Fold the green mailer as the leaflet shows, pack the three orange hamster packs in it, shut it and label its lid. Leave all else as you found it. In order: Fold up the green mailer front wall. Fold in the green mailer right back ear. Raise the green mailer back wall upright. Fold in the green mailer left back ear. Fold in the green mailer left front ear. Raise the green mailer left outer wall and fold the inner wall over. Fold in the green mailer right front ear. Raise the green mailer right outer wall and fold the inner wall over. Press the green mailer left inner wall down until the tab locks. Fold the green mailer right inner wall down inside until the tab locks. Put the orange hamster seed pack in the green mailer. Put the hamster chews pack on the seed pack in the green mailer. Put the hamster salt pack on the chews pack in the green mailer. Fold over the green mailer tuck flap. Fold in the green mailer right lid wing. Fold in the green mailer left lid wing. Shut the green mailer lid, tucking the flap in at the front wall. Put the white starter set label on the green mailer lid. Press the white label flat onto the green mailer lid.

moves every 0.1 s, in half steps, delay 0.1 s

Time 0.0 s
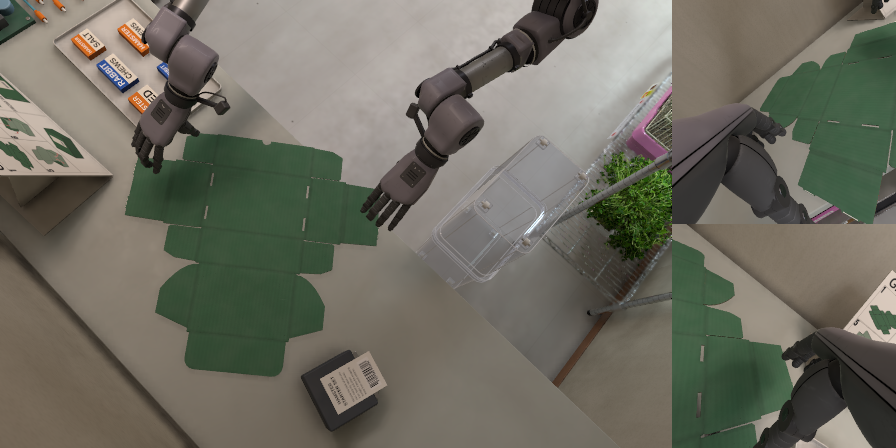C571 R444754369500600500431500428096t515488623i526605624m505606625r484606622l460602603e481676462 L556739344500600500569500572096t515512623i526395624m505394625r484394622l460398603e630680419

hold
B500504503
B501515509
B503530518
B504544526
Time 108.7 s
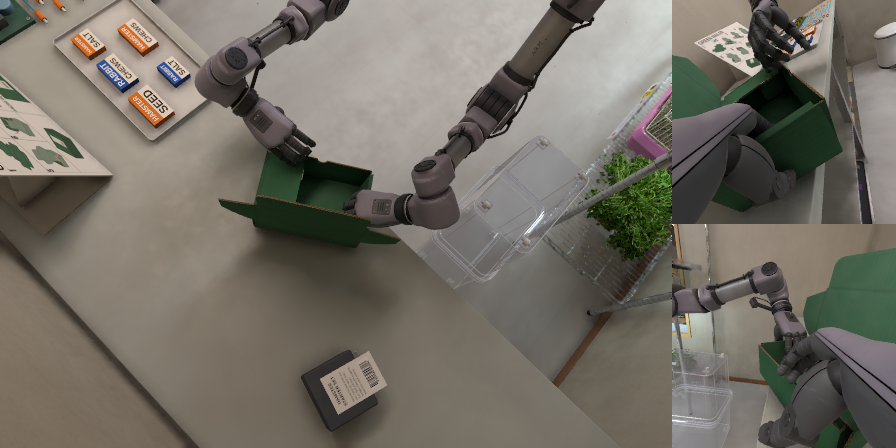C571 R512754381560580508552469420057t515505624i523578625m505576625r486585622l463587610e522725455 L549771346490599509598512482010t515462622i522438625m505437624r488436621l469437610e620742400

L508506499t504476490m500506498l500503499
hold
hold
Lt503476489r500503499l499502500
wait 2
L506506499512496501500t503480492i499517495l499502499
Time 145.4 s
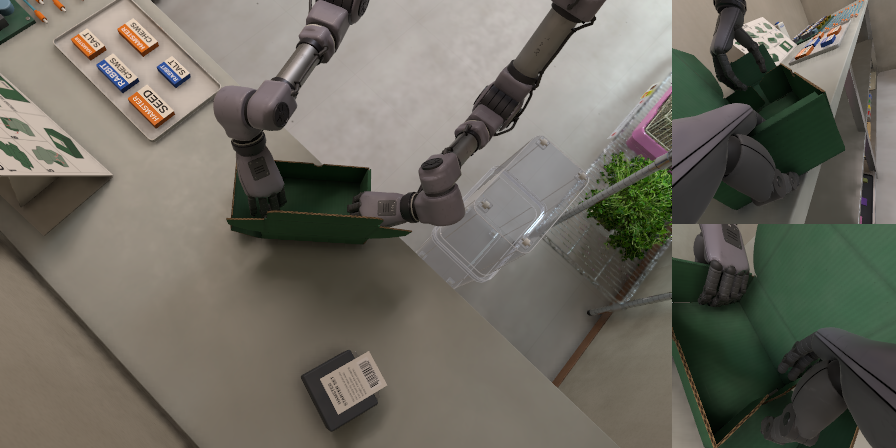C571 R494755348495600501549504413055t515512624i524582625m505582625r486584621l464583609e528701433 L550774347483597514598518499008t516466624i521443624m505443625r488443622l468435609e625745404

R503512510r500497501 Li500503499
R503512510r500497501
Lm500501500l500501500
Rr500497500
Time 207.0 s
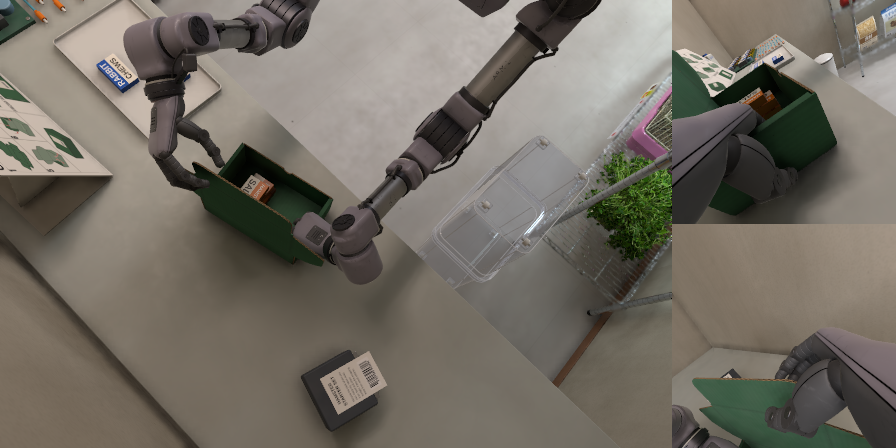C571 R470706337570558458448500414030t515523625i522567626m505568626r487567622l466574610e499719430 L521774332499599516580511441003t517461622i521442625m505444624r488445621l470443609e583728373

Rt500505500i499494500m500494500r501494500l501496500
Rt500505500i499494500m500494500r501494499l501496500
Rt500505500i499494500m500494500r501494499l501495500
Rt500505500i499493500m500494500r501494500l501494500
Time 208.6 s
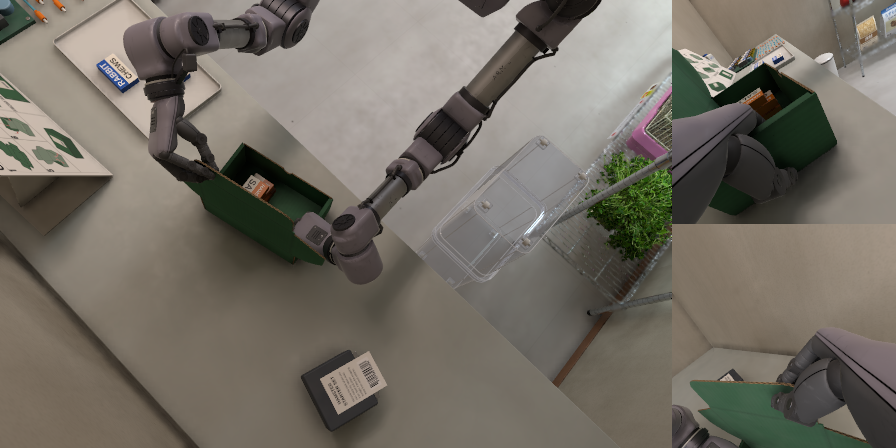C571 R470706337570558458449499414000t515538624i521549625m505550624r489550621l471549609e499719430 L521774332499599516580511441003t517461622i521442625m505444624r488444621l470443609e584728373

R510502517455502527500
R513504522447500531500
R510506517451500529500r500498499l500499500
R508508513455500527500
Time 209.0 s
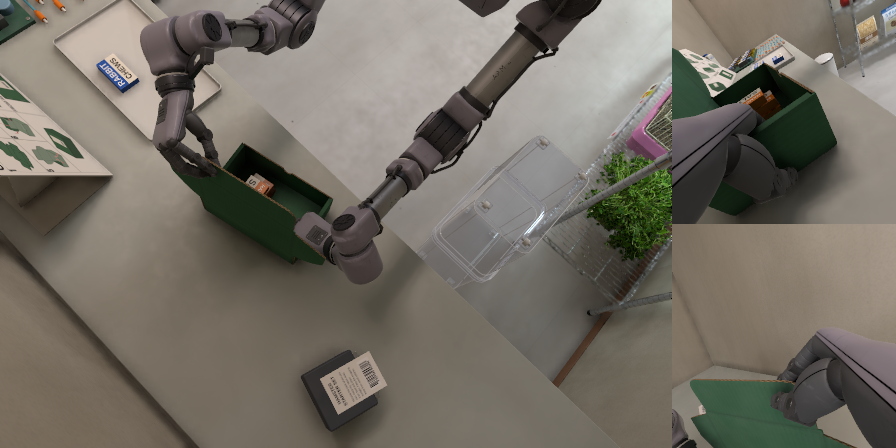C571 R471706339561555443450470418000t516538624i521550626m505549624r489548620l472548609e503728437 L521774332499599516580511441003t517461622i521442625m505444624r488445621l470443609e584728373

R507512510459500525500i498478490
R507514508462500524500
R507518508465500521500
R507520508466498519500i498477489m500495497r500499500l500499500
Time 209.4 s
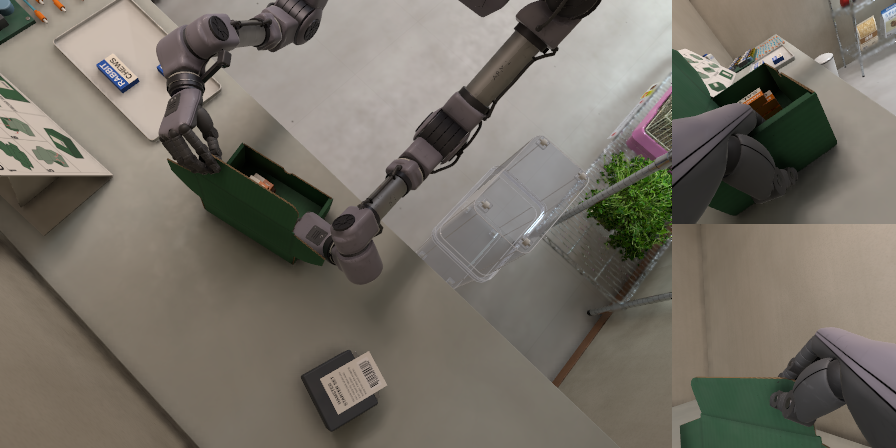C571 R472707341551546427459438433000t517538623i521551626m505548624r489547620l472548609e506736446 L521774332499599516580511441003t517461622i521442625m505444624r488445621l470443609e584728373

R507524508468500519500
R507528508472502517500
R508530509474500515500t502529485r500498499
R510536510472498517500
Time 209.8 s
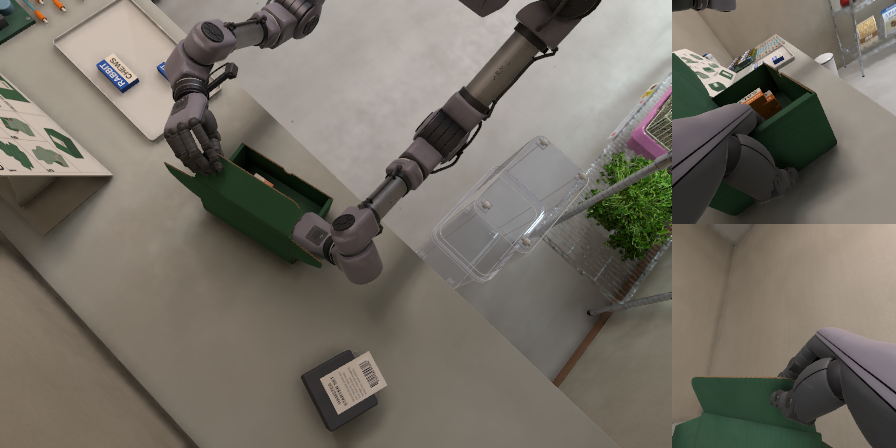C571 R473709342546534418469420449000t517539623i521552626m505550624r489547621l472547609e506739452 L521774332499599516580511441003t517461622i521442625m505444624r488445621l470443609e584728373

R508540509470500517500
R507544508468500519500
R506546505470500517500t502528486m500492496r500494497l500497499
R503546502474500515500
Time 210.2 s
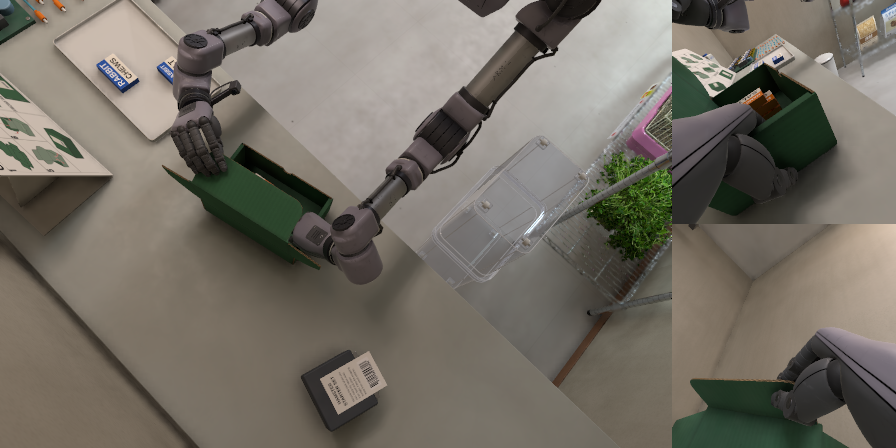C571 R474715344542521412482407469000t516539623i521551626m505551625r489551622l471550610e503740457 L521774332499599516580511441003t517461622i521442625m505444624r488445621l470443609e584728373

R503546502478498513500i498480490r501492496l501494498
R501548498479498512500
R500548497481498508500t505531485i499483492m500492496l502491497
R500538500489498504500
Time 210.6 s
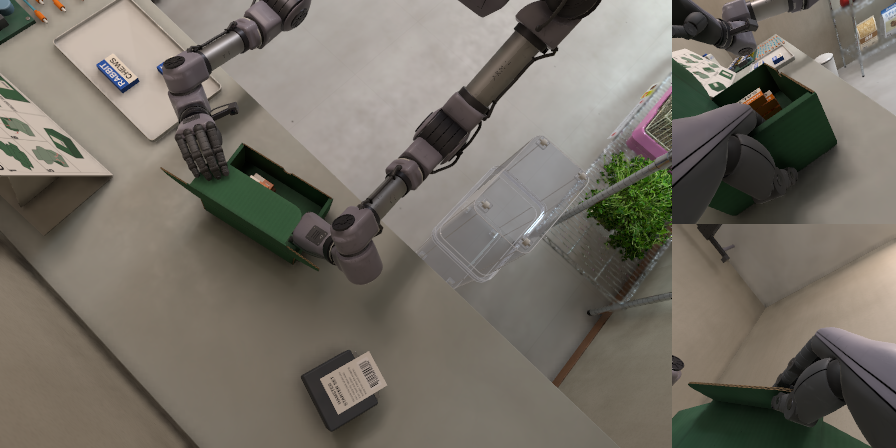C571 R474721343540508409495401489000t514537624i520548625m505551625r489553622l471554611e499736454 L521774332499599516580511441003t517461622i521442625m505444624r488445621l470443609e584728373

R503526502500498497500t506533483i499482491m500491495r501493497l501491497
hold
hold
hold
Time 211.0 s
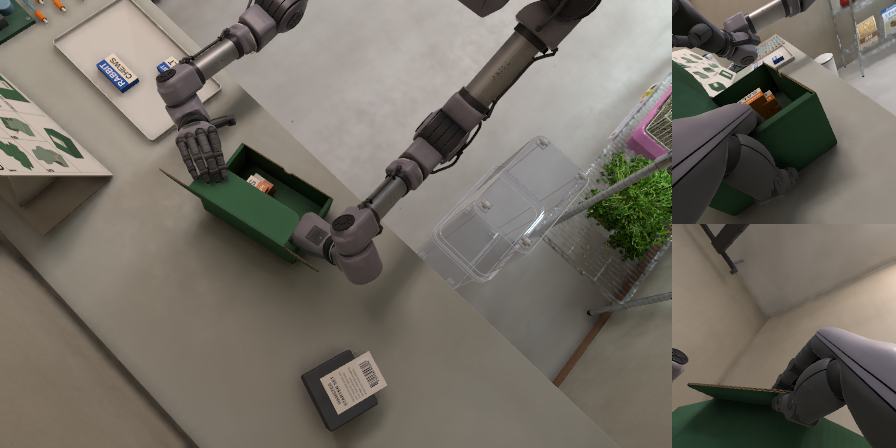C571 R473723343539503408499400497000t513537624i520548625m505552625r489555623l470556611e498734452 L521774332499599516580511441003t517461622i521442625m505444624r488445621l470443609e584728373

R502502504500500500500
hold
Rr500494497l501493498
hold
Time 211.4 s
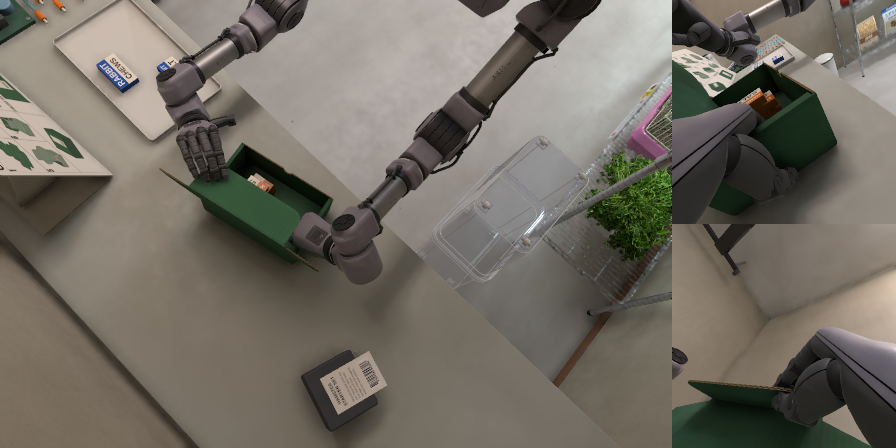C571 R473722343538502408501400498000t514537624i520548625m505551625r489553622l471553610e497734452 L521774332499599516580511441003t517461622i521442625m505444624r488445621l470443609e584728373

R502502501500500500500
hold
Rt505532484i498480490r500496498
hold
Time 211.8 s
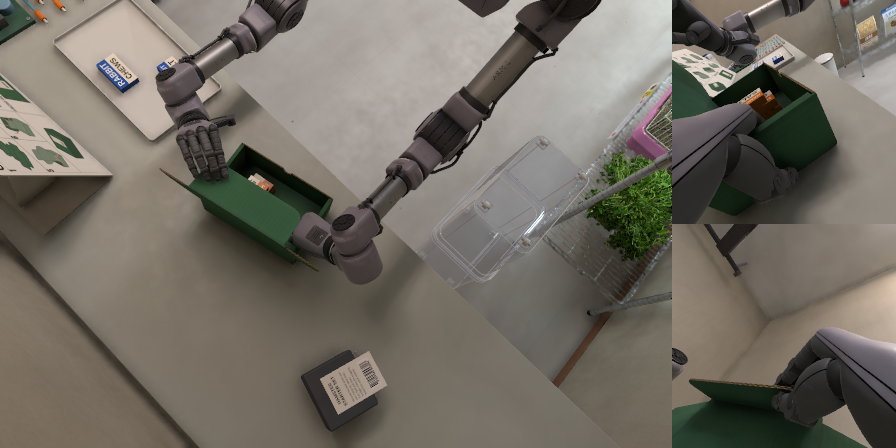C571 R473721343538502408502400499000t514538624i521549625m505551625r489553621l471552610e497734452 L521774332499599516580511441003t517461622i521442625m505444624r488445621l470443609e584728373

hold
R502502501500500500500
Rr500497499l500496499
hold
hold
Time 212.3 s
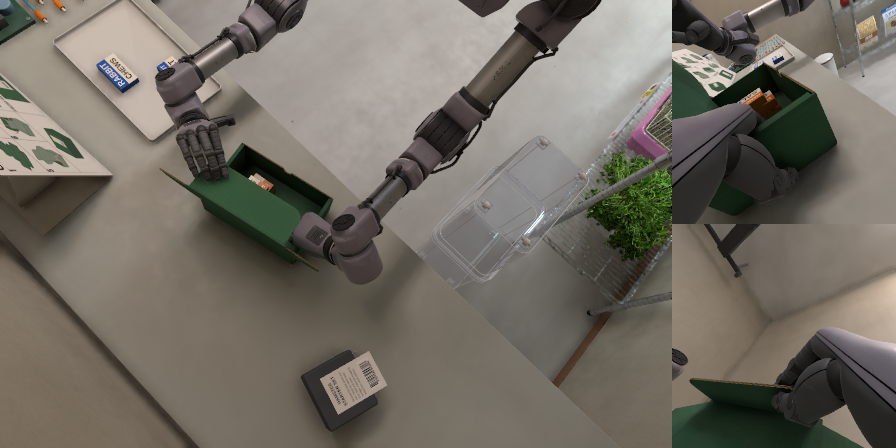C571 R473721343538502408502400499000t514538624i521549625m505551625r489552621l471552610e497734451 L521774332499599516580511441003t517461622i521442625m505444624r488445621l470443609e584728373

Rt504528487i498481491m500492496l500497499
R502514501505498494500t502514495i499491496m500496498r500499500l500499500
R500526503508496489500t500499500i500501500m500501500r500501500l500501500
R503526502510496490500
R503520502r500499499
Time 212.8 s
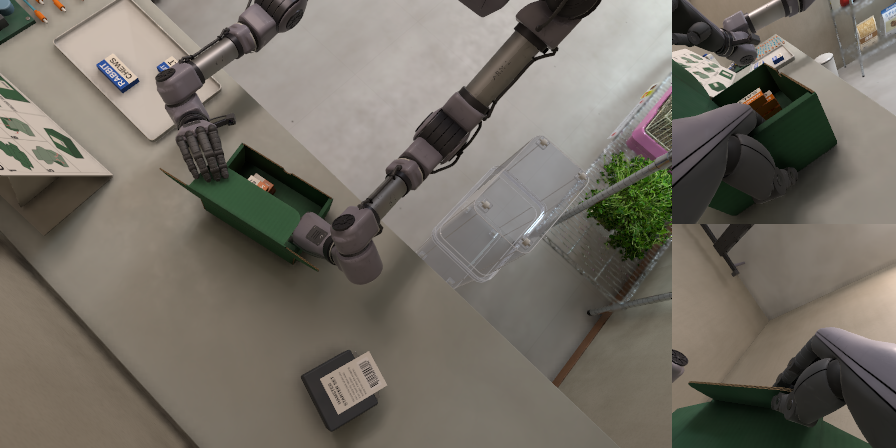C571 R473723343540502408499400497000t514536624i521549625m505552625r489555622l470556611e497734452 L521774332499599516580511441003t517461622i521442625m505444624r488445621l470443609e584728373

Rt501501499i500502500m500500499r500498499l501496499
Rt501500499i500503500m500501499r500498498l501497499
Rt501497499i501507500m500506499r500503499l500500498
Rt502492500i501514501m500510500r499508499l499503498 Lt502478490m500511494r501504499
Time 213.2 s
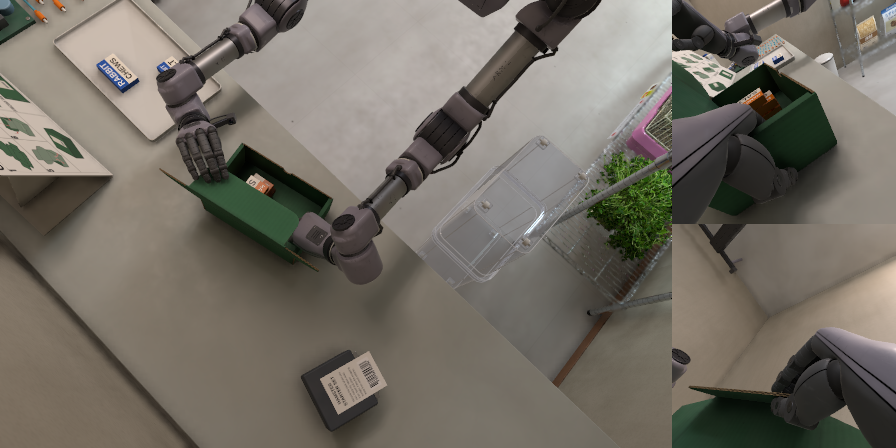C571 R473724343540504408498400495004t513534624i521551625m505555625r488558623l469560612e497734452 L521774332499599516580511441003t517461622i521442625m505444624r488445621l470443609e584728373

Rt501490500i501514500m500512500r499508499l498507498
Rt501489501i501513500m500511501r499510498l498511498
Rt500490501i501511500m500511501r499512498l498508498
Rt500490501i501511500m500512500r499514498l498511498
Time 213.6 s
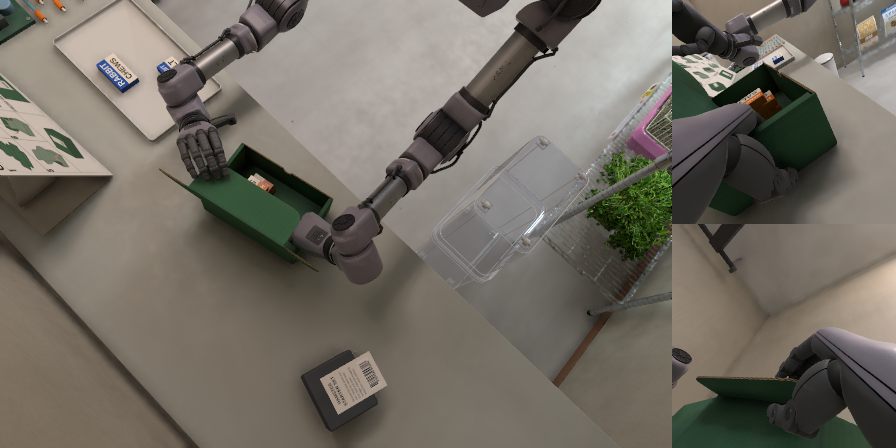C571 R474725343540504409497400494028t515524624i522567625m505568625r487569621l467569609e498734452 L521774332499599516580511441003t517461623i521442625m505444624r489445621l470443609e584728373

Rt500489500i501512500m500514499r499513499l498509500
Rt500489500i501513500m500515499r499508501l499507501
Rt500489500i501514499m500510500r499506502l498507502
Rt500493500i501510499m500503500l499504501
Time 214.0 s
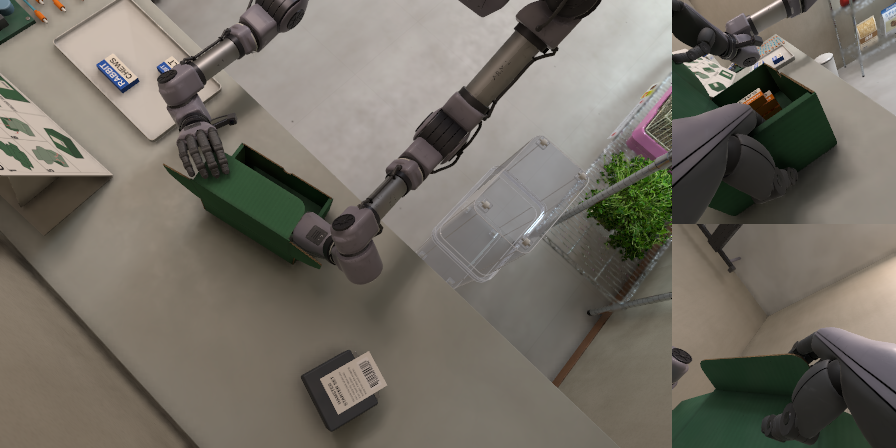C571 R474725343541504409497400494059t515511624i524584626m505585625r486585620l465582609e498734452 L521774332499599516580511441003t517461623i521442625m505444624r489445621l470443609e584728373

Rt500498500l500501501
Rt500501500i500501500l500502500
Ri500499500
Ri500497500
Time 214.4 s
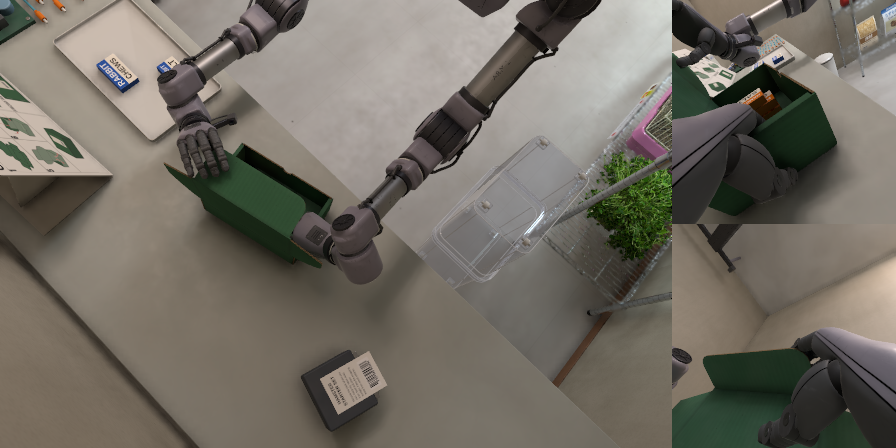C571 R474725343541504409497400494071t515505625i525594625m505589625r486588622l464587610e498734452 L521774332499599516580511441003t517461623i521442625m505444624r489445621l470443609e584728373

R500500500i500496501
R500498500i500496501 Lm500510495r501505498
R502494501i500496501
R500492503i500496500
R486494522i500497500
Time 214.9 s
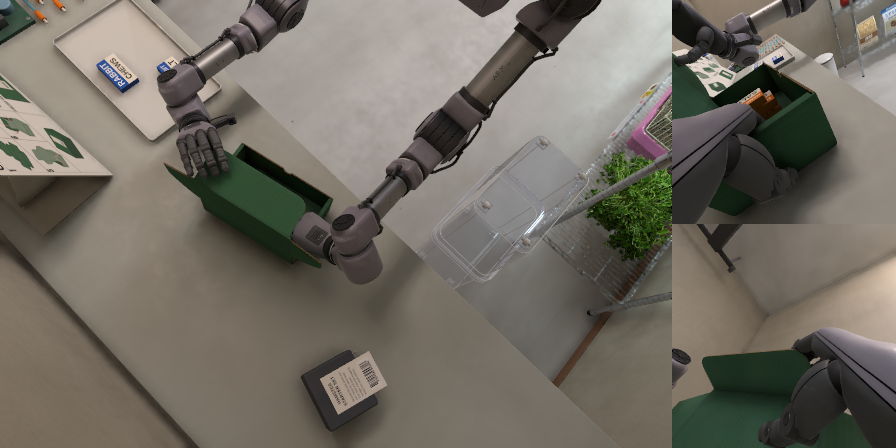C571 R474724343541504409497400494068t515506625i524590625m505589625r486588622l464587610e498734452 L521774332499599516580511441003t517461623i521442625m505444624r489445621l470443609e584728373

R467496548i500498500
R445500564508500496500
R430502568519498492500i500501500
R428506554538496483500
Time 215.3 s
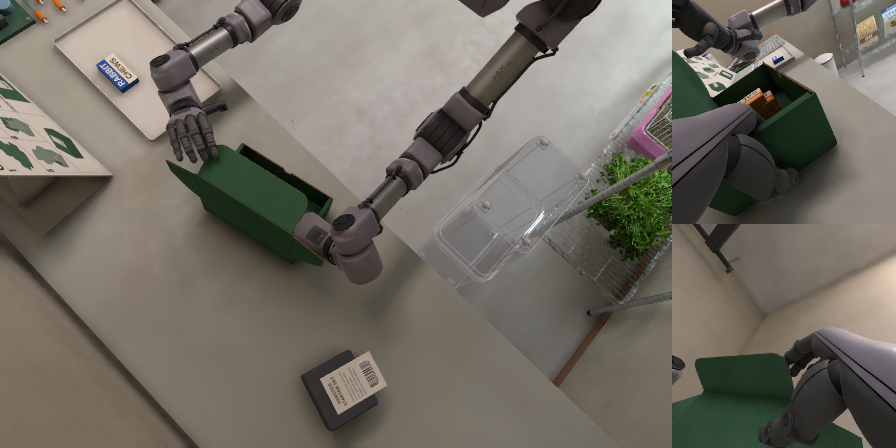C571 R467723352541506409496400491067t515506625i524587625m505589625r486588622l464587610e494735459 L521774332499599516580511441003t517461623i521442625m505444624r489445621l470443609e583728373

R431510539556492475500
R438514519565492466500
R440516507565494459500
R442520491557508453500
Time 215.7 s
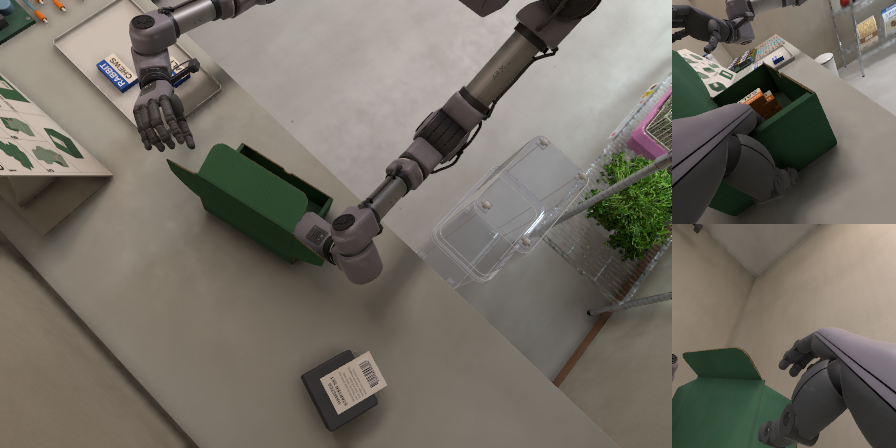C571 R452726361549531418481413455068t515506625i524588625m505589625r486588622l464587610e486733469 L521774332499599516580511441003t517461623i521442625m505444624r489445621l470443609e584728373

R442526474545528449500
R444530461535544449500
R446530455530554453500
R450526453524552461500
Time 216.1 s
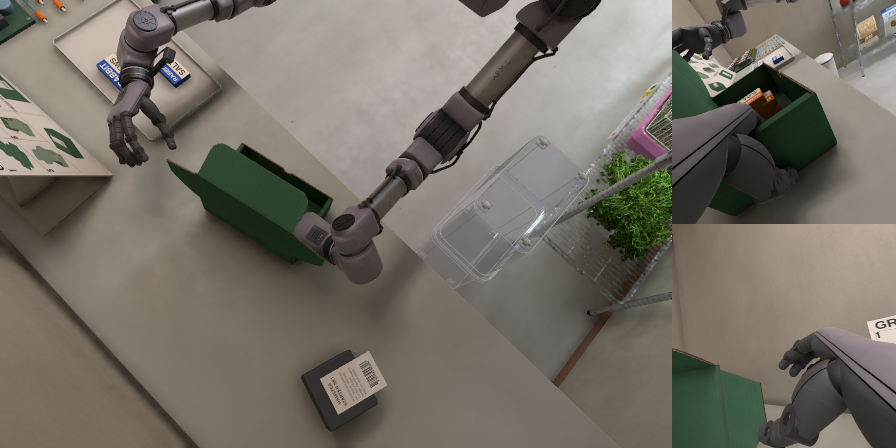C571 R439732356550540423444447436068t515506625i524588625m505589625r486588622l464587610e487732464 L521774332499599516580511441003t517461623i521442625m505444624r489445621l470443609e584728373

R457526451515546469500
R486520445509530482500
R525514439505514494500
R543506472
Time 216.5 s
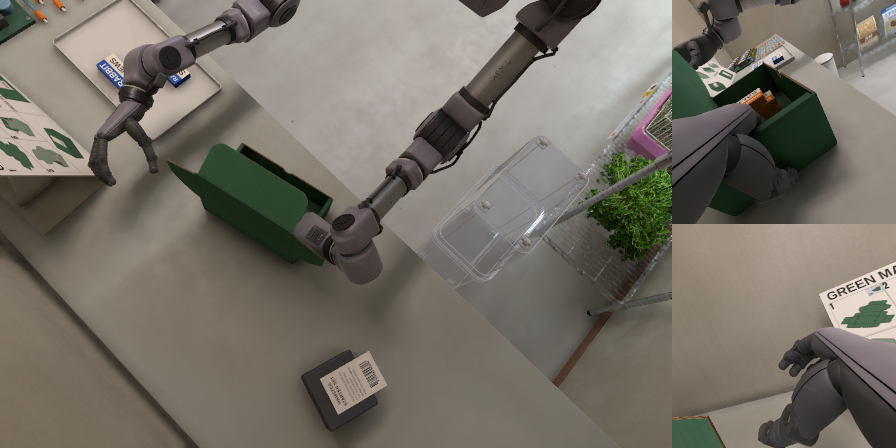C571 R430737345534541415417471453068t515506625i524588625m505589625r486588622l464587610e494732452 L521774332499599516580511441003t517461623i521442625m505444624r489445621l470443609e583728373

R542500524
R541500555
R547498555
R557500540501496498500
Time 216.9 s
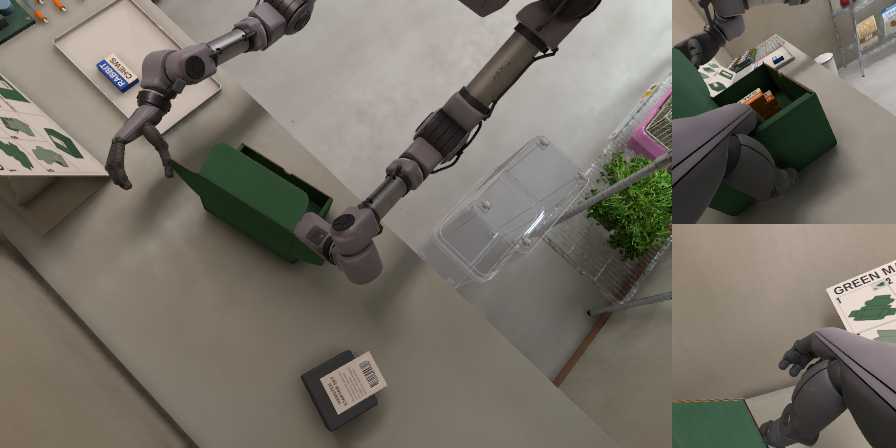C571 R438737347532542415416472455067t514507625i524588625m505589625r486588622l464587610e503738454 L521774332499599516580511441003t517461623i521442625m505444624r489445621l470443609e584728373

R563502526502492497500
R565504506506484495500t502497499
R564504485512474491500
R561504465517466488500t502496500
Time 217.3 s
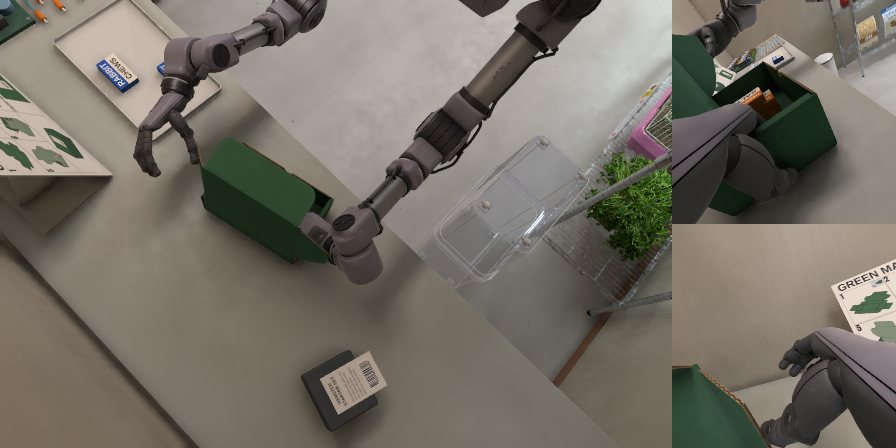C571 R451737353537543418418474449065t514508624i524588625m505589625r486588622l464587610e510743460 L521774332499599516580511441003t517461623i521442625m505444624r489445621l470443609e584728373

R559508451520460487500t502496500
R553510439518460489500t502496500
R542512429517464490500
R529514424516470492500
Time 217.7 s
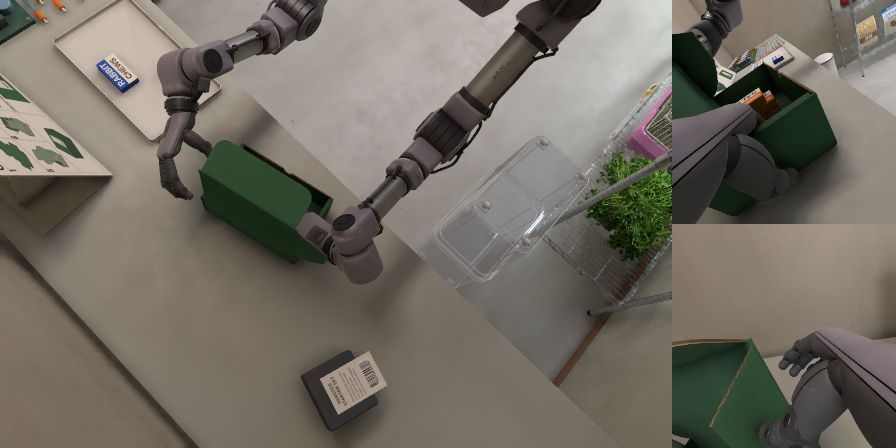C571 R464739344562549438434489426068t515505624i524588625m505589625r486588622l464587610e507737449 L521774332499599516580511441003t517461623i521442625m505444624r489445621l470443609e584728373

R512514424512478494500
R499510437508488496500t501501501
R491508456t500502501
R492508477t500503501
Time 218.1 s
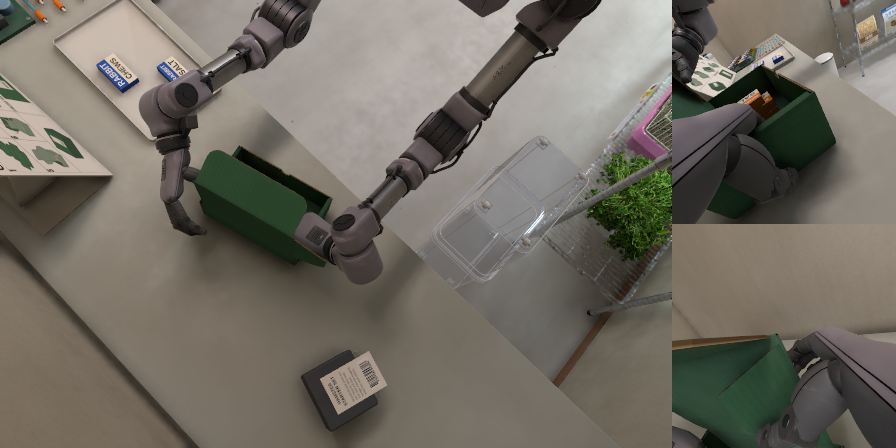C571 R468741328574549455448500414071t516502624i524588625m505589625r486588622l464587610e499721432 L521774332499599516580510441003t517461623i521442625m505444624r489446621l470443609e584728373

R494506491t500505500
Rt499505500
Rt499506500
R507498528t498505500
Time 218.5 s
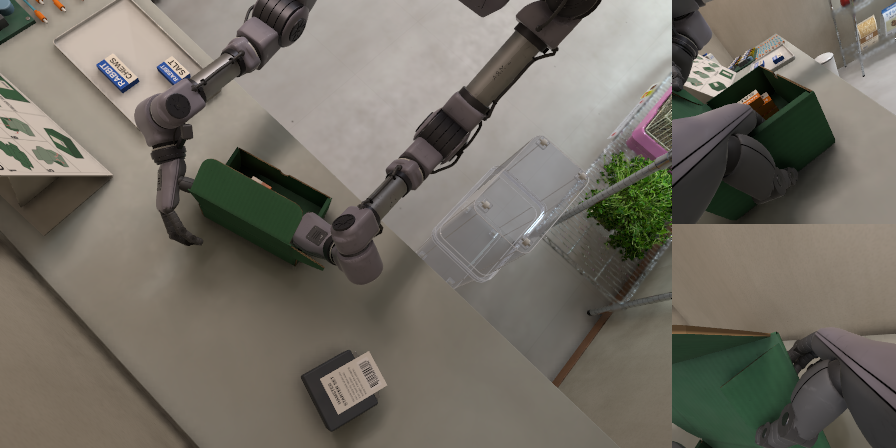C571 R467742325574550455448500414070t517503624i524588625m505589625r486588622l464587610e497716429 L521774332499599516580511441003t517461623i521442625m505444624r489446621l470443609e584728373

R514490562t498505500
R501488586
R476486587
R459502589497504500500
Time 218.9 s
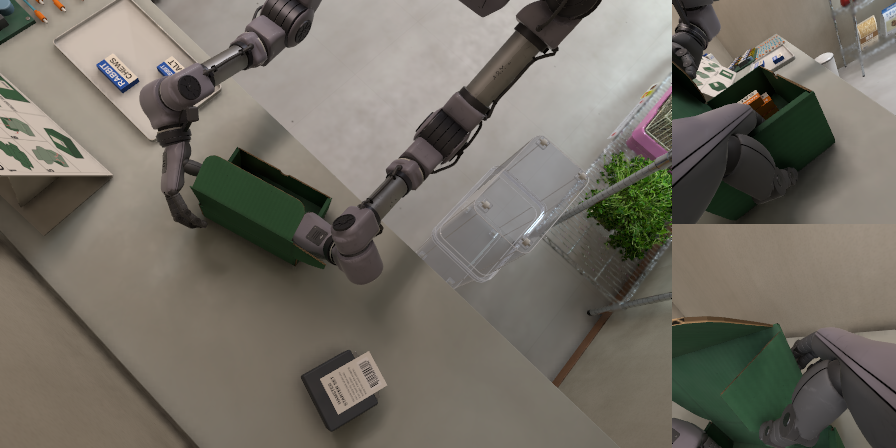C571 R468740335574550455447500415066t515507624i524588625m505589625r486588622l464587610e501727437 L521774332499599516580511441003t517461623i521442625m505444624r489446621l470443609e583728373

R457528588492512504500t500499500
R486548572488520506500t500498500
R525554551487528508500
R534540528489522504500
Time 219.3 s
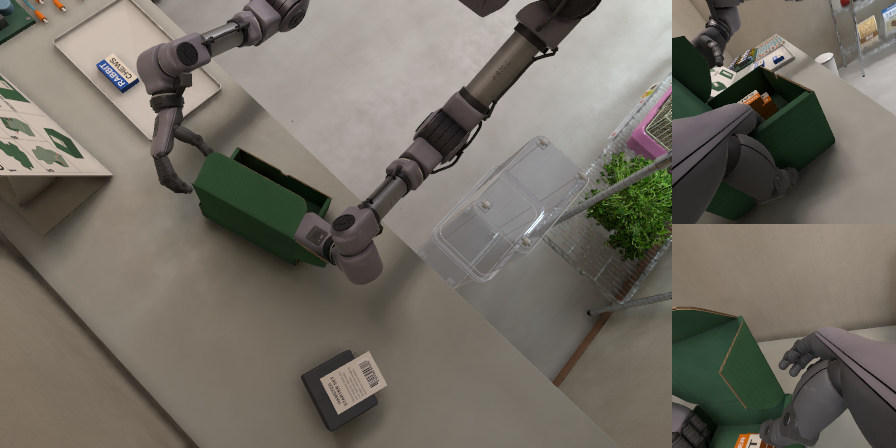C571 R460745353567550446440494420066t515507624i524588625m505589625r486588622l464587610e500737455 L521774332499599516580511441003t517461623i521442625m505445624r489447621l470443609e584728373

hold
R500500500
hold
Lt501479492i499512496m500508496
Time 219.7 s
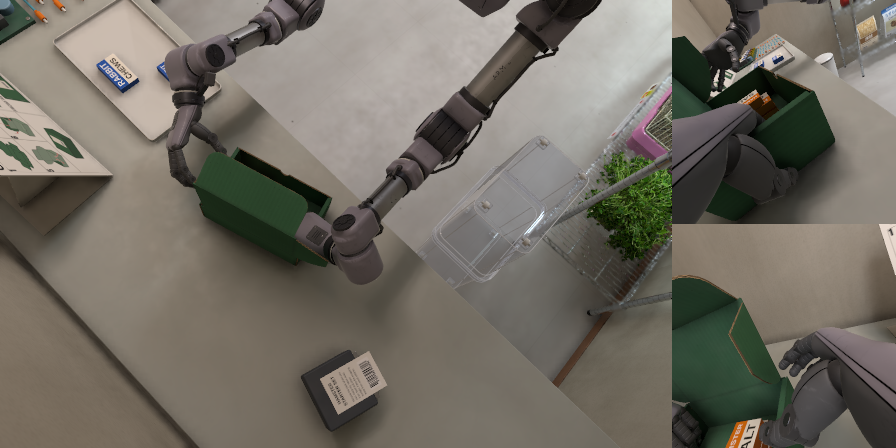C571 R464749356560549437433489427067t515507624i524588625m505589625r486588622l464587610e508743462 L521774332499599516580510441003t518461623i521442625m505445624r489447621l470443609e584728373

R496510489500494500500 Lt500491497i500506498m500504498r500501500
R490520473500488500500 Lt500501500i500500499m500501500r500499500
R491520476500488500500 L502508501i500499500m500499500l500499500
R496518492 L502504501r500499500
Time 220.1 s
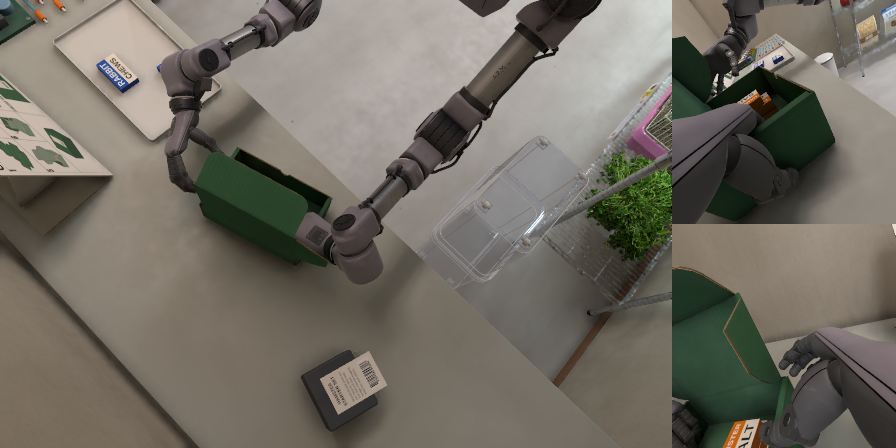C571 R463752353564548440436489424067t515507624i524588625m505589625r486588622l464587610e506741458 L521774332499599516580510441005t518463623i521442625m505444624r489446621l470443609e584728373

R499518504 Lt500500499i500499500m500498500r500499500l500498500
R501518506t499499500 L502500501t500501500i500498500m500497500r500498500l499497500
R502518507 Lt499506500i501494500m500492501r499493500l499493500
R502520507t494498500 L500498500t498512501i501491500m500488501r499488500l498490500
